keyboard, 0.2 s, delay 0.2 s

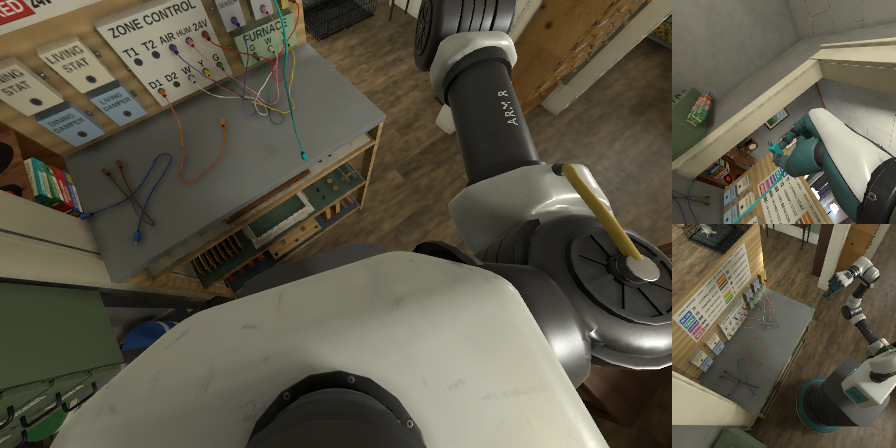R -70 -68 361, -77 64 -1, -60 -72 -36, 1, tips 16 35 125, 16 58 125, 7 45 63, -10 43 56, -22 42 51. Base. Head -17 69. Camera 1519, 0 93 36, 100 0 0

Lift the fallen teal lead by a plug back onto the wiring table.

> a1 x1
